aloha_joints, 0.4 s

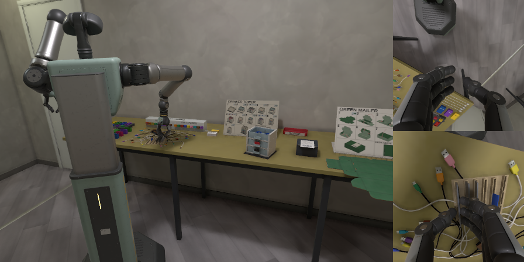R joints 87 53 -120 93 -52 -1 57, 509 -335 58, 4 9 -99, 30 95 10, 5, tips 0 -13 144, 23 11 147, 0 10 146, -23 11 146. L joints 152 -16 146 133 30 26 80, 398 331 334, 1 1 -100, -1 100 1, 15, tips 0 17 144, 23 -15 146, 0 -16 146, -23 -15 146. Torso joints 835. Base. Camera -1214 -331 659, 94 -14 -32, -16 -99 -4
[2.660, -0.276, 2.556, 2.323, 0.531, 0.458, 1.394, 0.12, 0.000, 0.017, 0.144, 0.023, -0.015, 0.146, 0.000, -0.016, 0.146, -0.023, -0.015, 0.146, 1.518, 0.928, -2.103, 1.626, -0.909, -0.015, 0.992, 0.04, 0.000, -0.013, 0.144, 0.023, 0.011, 0.147, 0.000, 0.010, 0.146, -0.023, 0.011, 0.146, 0.835, 0.000, 0.000, 0.000]

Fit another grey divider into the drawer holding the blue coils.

[2.660, -0.276, 2.556, 2.323, 0.531, 0.458, 1.395, 0.13, 0.000, 0.018, 0.144, 0.023, -0.015, 0.146, 0.000, -0.016, 0.146, -0.023, -0.016, 0.146, 1.496, 0.911, -2.102, 1.600, -0.893, -0.014, 0.986, 0.04, 0.000, -0.013, 0.145, 0.023, 0.011, 0.147, 0.000, 0.010, 0.146, -0.023, 0.011, 0.147, 0.835, 0.000, 0.000, 0.000]
